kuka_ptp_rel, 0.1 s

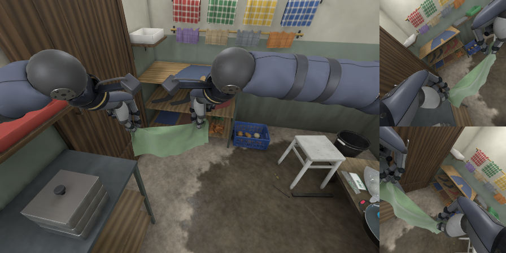R joints 107 31 -89 113 71 -78 72, 514 -23 422, 3 4 -100, 97 25 4, 0, tips 14 37 125, 24 49 125, 7 51 126, -10 43 56, -22 42 51. L joints 98 54 -76 125 73 -85 66, 487 160 424, 1 -7 -100, -99 10 -1, 0, tips 21 -46 122, 28 -58 126, 5 -47 122, -10 -43 56, -22 -42 51. Torso joints 800. Base. Head 0 40. Camera 136 0 721, 77 0 -64, 0 -100 0

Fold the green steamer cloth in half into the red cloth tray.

R: PTP_REL {A1 -0.03, A2 -0.03, A3 -0.02, A4 -0.10, A5 0.00, A6 0.04, A7 -0.07}
L: PTP_REL {A1 -0.03, A2 -0.02, A3 -0.03, A4 -0.10, A5 -0.02, A6 0.04, A7 -0.06}
SET_base({forward 4.5, left 0.0, turn_left 0.00})
